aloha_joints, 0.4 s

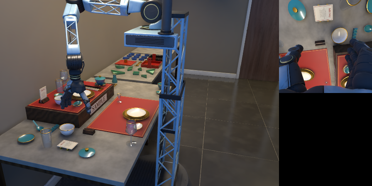R joints -3 81 49 116 77 -50 -47, 424 379 202, 2 0 -100, 98 -19 2, 144, tips 0 -85 176, 30 83 178, 0 83 178, -30 83 178. Torso joints 899. Base. Camera -277 1580 826, 24 -90 -37, -97 -26 2
[-0.061, 1.418, 0.848, 2.028, 1.341, -0.868, -0.829, 0.95, 0.000, -0.085, 0.176, 0.030, 0.083, 0.178, 0.000, 0.083, 0.178, -0.030, 0.083, 0.178, 0.899, 0.000, 0.000, 0.000]

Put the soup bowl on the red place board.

[-0.063, 1.417, 0.848, 2.029, 1.340, -0.869, -0.825, 0.95, 0.000, -0.085, 0.176, 0.030, 0.083, 0.178, 0.000, 0.083, 0.178, -0.030, 0.083, 0.178, 0.899, 0.002, 0.000, -0.013]
